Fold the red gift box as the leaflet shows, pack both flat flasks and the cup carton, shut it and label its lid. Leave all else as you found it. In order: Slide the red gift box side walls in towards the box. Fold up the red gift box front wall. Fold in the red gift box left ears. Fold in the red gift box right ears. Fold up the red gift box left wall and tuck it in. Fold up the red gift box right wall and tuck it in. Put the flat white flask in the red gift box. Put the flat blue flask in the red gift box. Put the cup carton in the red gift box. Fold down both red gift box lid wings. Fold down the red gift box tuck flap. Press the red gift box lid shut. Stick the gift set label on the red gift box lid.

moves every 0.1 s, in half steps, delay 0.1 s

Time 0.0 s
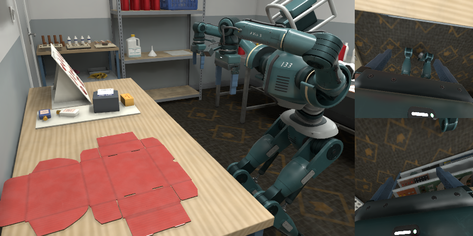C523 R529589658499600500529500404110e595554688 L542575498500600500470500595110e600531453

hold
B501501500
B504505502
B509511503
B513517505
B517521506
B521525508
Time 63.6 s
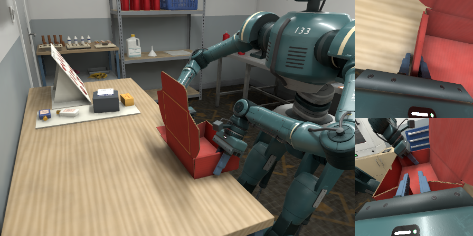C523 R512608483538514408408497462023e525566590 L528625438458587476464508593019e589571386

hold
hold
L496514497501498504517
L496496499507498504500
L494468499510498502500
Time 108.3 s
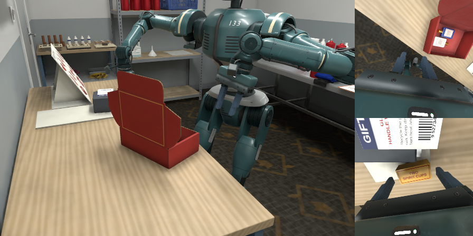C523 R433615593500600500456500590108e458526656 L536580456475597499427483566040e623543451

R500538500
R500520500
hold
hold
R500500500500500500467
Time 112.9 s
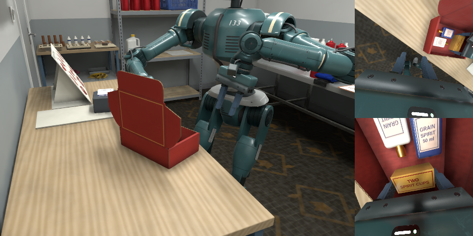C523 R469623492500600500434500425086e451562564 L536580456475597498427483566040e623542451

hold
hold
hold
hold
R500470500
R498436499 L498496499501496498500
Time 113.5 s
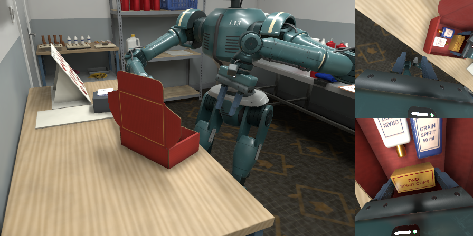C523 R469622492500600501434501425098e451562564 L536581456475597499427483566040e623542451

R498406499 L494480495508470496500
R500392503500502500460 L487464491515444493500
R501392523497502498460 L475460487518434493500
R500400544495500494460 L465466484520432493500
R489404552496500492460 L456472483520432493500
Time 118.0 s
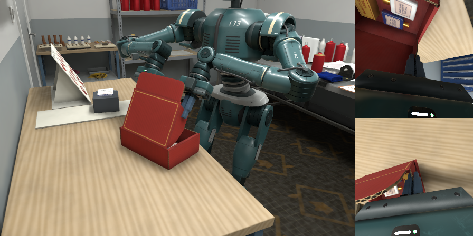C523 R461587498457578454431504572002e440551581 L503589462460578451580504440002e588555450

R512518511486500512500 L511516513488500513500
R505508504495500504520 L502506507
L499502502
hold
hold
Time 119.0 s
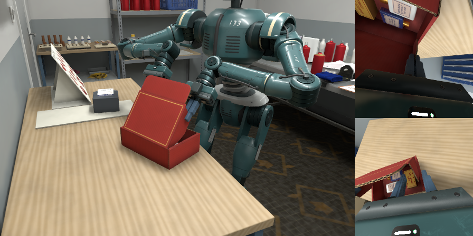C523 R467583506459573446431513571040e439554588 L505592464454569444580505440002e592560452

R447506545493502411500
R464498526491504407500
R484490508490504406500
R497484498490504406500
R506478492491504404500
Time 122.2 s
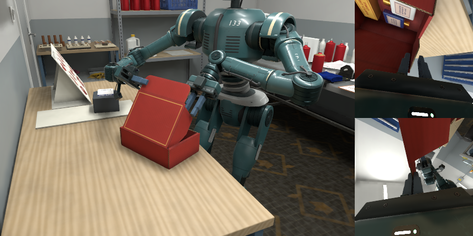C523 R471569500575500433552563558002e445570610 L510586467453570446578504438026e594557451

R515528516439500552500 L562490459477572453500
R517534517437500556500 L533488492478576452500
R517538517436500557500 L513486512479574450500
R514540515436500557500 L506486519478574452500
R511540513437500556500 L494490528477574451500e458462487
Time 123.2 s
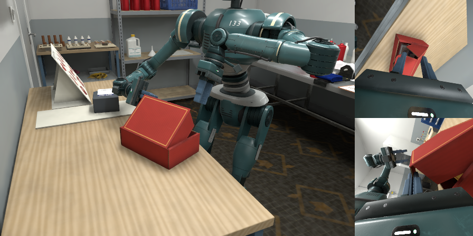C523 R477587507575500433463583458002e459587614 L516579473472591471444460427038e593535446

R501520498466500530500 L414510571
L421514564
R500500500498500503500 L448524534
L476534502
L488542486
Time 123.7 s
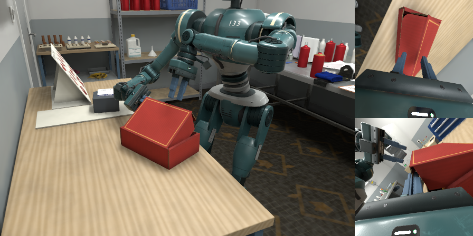C523 R477592506574500433446560440002e463590613 L496583489475592470439461431038e564536454

R500498500499500502511 L489538485
R502498501500500500500 L494524491
R495500506503500500540
R464502533504500498537 L498502499
R425498555508502499500
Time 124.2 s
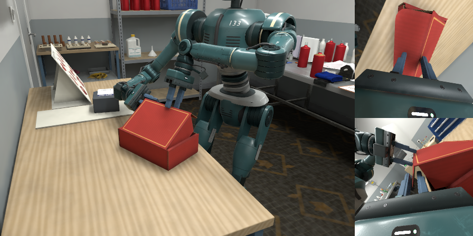C523 R476591507574500433447560440021e462590614 L494590487474592471439461431038e565540454

R403486531536518512500
R395476490567534524540
R400476474579540528540
R411484470579542528532
R433500443578542529500
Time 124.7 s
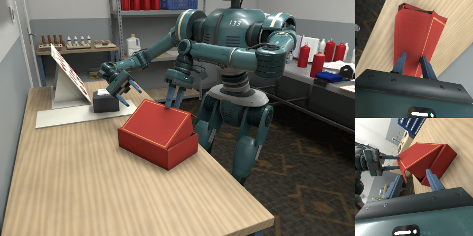C523 R453588511557539428430569481066e448571620 L494590487474592471439461431038e565540454

R452512413578542529500
R473518388576540528500
R490516379572540528500
R511514384559532524500
R528518394546524519500
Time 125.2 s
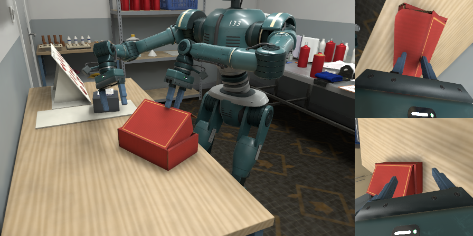C523 R441590487518590461422537550090e441555582 L494590487474592471439461431038e565540454

R550532405526514512500
R569548412511506505500
R572570431
R565588451
R551576481
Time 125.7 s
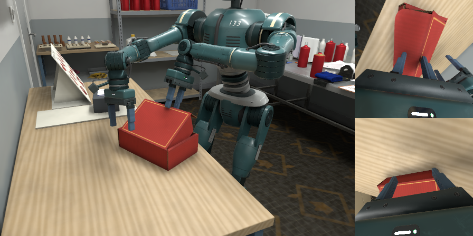C523 R453600463505598481427516566089e458549548 L494590487474592471439461431038e565540454

R537542507
R521518515
hold
hold
hold
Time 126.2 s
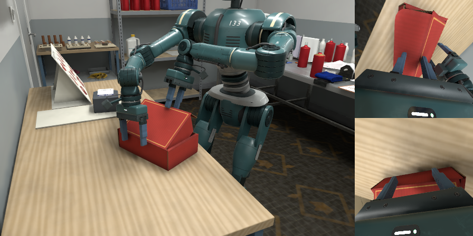C523 R461611462505598481427517566089e461555547 L494590487474592471439461431038e565540454

hold
R507504500498496499500 L493502492495498504500
R512506501498494499500 L487504488491494509500
R509504501500496500500 L487508488486496512500
L488512489484498515500
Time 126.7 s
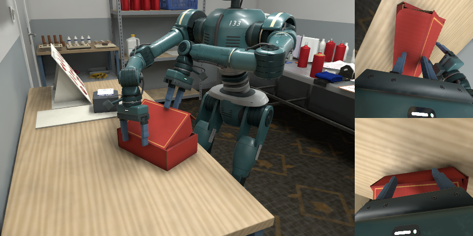C523 R462611462506598480425517564090e461556548 L492591485472590466442456431039e564540454

L488514489487500511500
L488518489494500505500
L491522491
L495524494
L498526496
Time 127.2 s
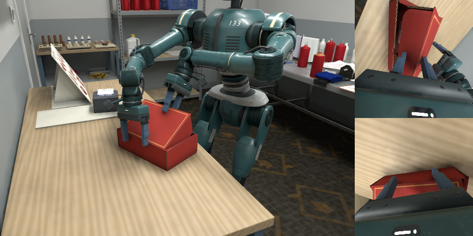C523 R462611462506598480425517563090e461556548 L491595484466585460445448435039e564542454

L500526500499500502500
L502526501
L503524502
L503524502
L502522504
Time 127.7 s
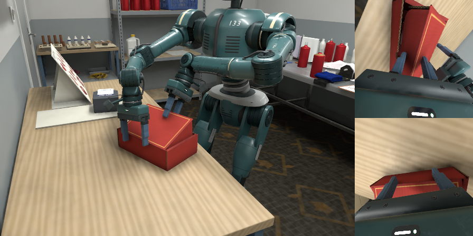C523 R462611462506598480425517563090e461556548 L492600485466585459445447436040e564545455

L502514501
L500508500
hold
hold
L505508506500500500518
L511512513
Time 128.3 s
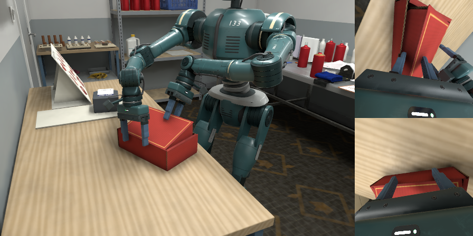C523 R462611462506598480425517563090e461556548 L492602485466585459445447436040e564546455

L512520514
L509528511
L509534511
R500492500 L507536510
R491444491 L505538506
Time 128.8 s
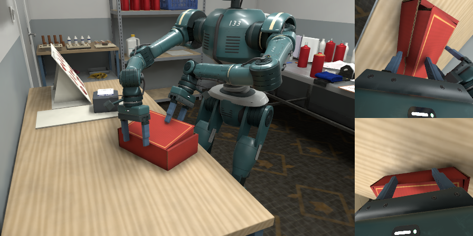C523 R463611462506598481425517563090e461556548 L495608488465584459446446436059e564550456

R481394489498502499460 L503536502
R474398526494506495460 L502522501
R466430570486512492460e428508589 L502504501
R456462604481514489460 L505464504504500495500
R452480623479514487463 L509412504506500495500
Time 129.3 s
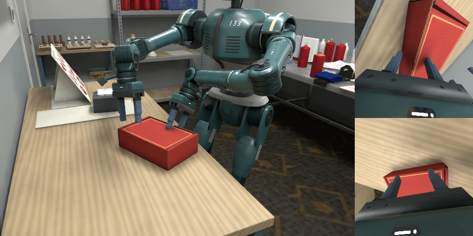C523 R458591468508596475428523566067e452550556 L495614489465584459446446436059e564553457

R451492635481516486500 L510398463515500489500
R452500633481516486500 L509422413525500479460
R452504626481514486500 L505448378532500474460
R451504628479514485500 L505464365534500470460
R452502623481512486500 L504478372534500470460
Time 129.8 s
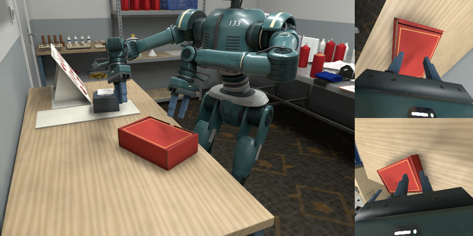C523 R445588502513588455442544569030e439557600 L498594473479594475439467428047e574540450

R456502614482512487500 L506488383534500470462
R455504613482512484500 L505494412527502477500
R453504619482512484500 L502498460
R452502626482512484500 L500500490501500498500
R454500625482510484500 L500500500
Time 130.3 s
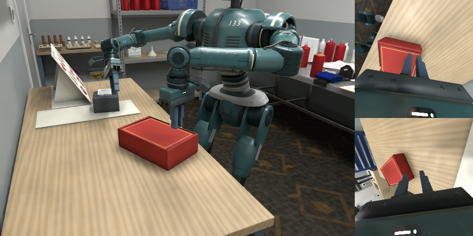C523 R432589535518576438457563565030e446545640 L499591448500600500435500424007e574537450

R450500622482510484500
R448500623481512486500e539418538
R449498624481512486500e533454529
R451498625481510486500e521478518
R453510622482508484500
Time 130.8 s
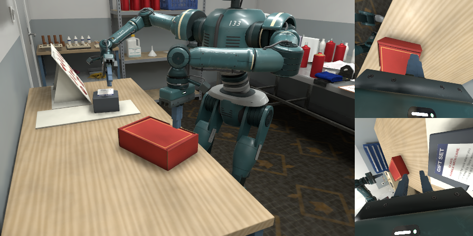C523 R418588569520562424473578556030e458521655 L499591448500600500435500424000e574537450

R454526617482508484500 L500500500
R458534605483506485500
R467538590487504488500
R478532561491502491500
R491516526
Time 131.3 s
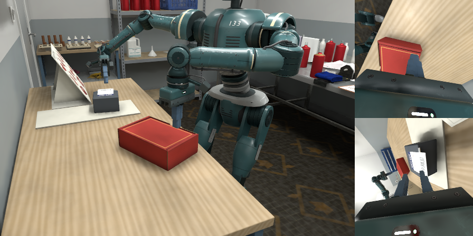C523 R406594599521546414488589544030e456527654 L499591448500600500435500424000e574537450

R500506503
hold
hold
hold
R498524489490502497500
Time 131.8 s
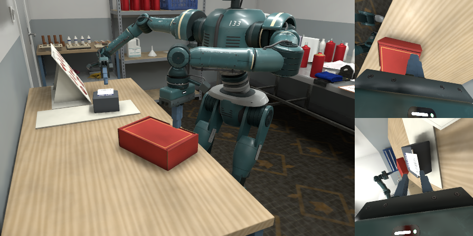C523 R405596603521544413489590543030e455530653 L499591448500600500435500424000e574537450

R495544479479502495500
R498540472482500494500
R504522468490500497500
R510508463493500500500
R510504463496500499500
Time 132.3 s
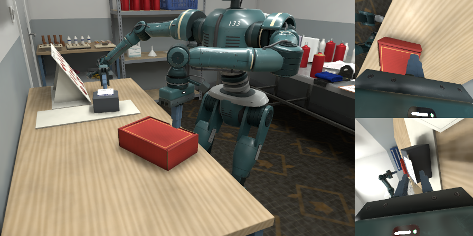C523 R404604597522533408493595532030e451540648 L499591448500600500435500424000e574537450

R506504475
hold
hold
R499498502500500500480
hold
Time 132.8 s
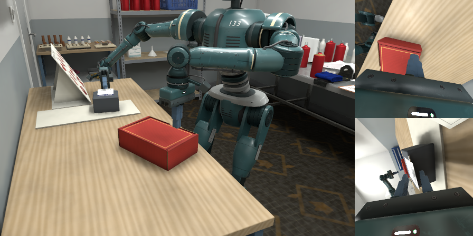C523 R406605592522531407493595530030e451540648 L499591448500600500435500424000e574537450

R500500500
hold
hold
hold
R500500500500500500490
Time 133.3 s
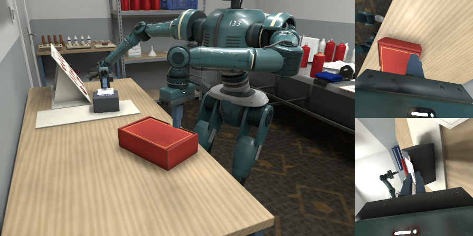C523 R406604592522531407493595530009e451540648 L499591448500600500435500424000e574537450

hold
hold
hold
hold
hold
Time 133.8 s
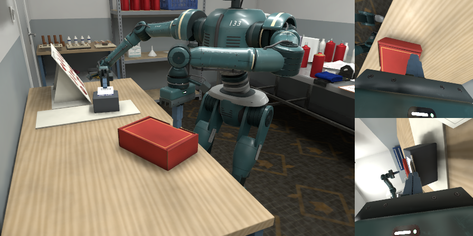C523 R406603592522529407493596528000e451540648 L499591448500600500435500424000e574537450

hold
hold
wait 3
Re505504504
R500512503
Re506504505
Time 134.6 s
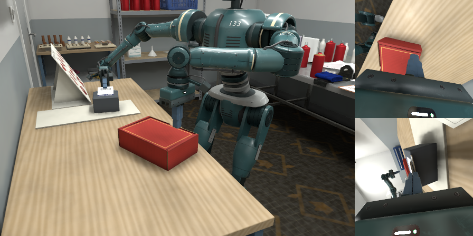C523 R406603592522529407493596528000e451541648 L499591448500600500435500424000e574537450

hold
R500512503504502501500e507506508
Re509506509
hold
Re504508505
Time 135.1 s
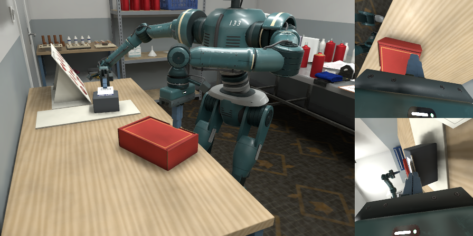C523 R406603592522529407493596528000e453542650 L499591448500600500435500424000e574537450

hold
R499512504e511510508
Re515514511
R500504507
R499486512
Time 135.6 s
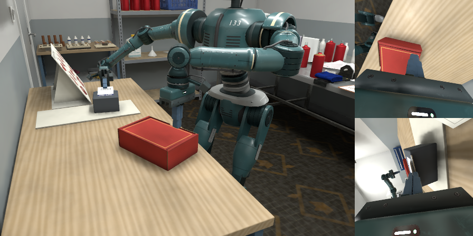C523 R406603591522529407493596528000e455545651 L499591448500600500435500424000e574537450

R498464516507500500500
R496442519509500501500
R495432514510500503500
R494424515516502505500
R500424503521506505500
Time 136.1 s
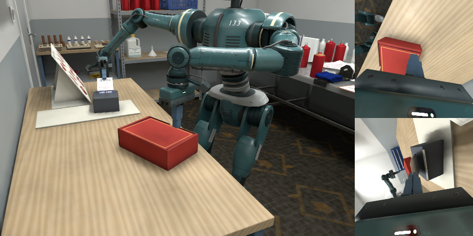C523 R405591595521536409492593535000e449523645 L499591448500600500435500424000e574537450

R522450459524514505500
R543476417525518503500
R556490397523522502500e531404454
R561496389519524501500e532422459
R565498387517526500500e530442472
